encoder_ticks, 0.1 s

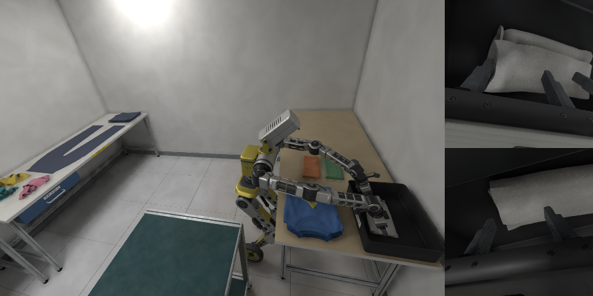R joints 92 14 -111 26 -66 57 0, 719 -211 845, 43 15 -89, -18 98 8, 80. L joints 93 -7 -108 33 -87 51 48, 693 -30 859, 54 -18 -82, 1 -98 21, 80. Torso joints 299. Base. Camera 328 -1159 1913, -40 75 -54, 91 39 -13
3098,2206,789,2342,1295,2692,2043,80,3105,1969,818,2418,1054,2623,2595,80,299,0,0,2048

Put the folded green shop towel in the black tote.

3108,2215,787,2362,1292,2694,2054,80,3112,1969,816,2424,1053,2631,2599,96,299,0,0,2048
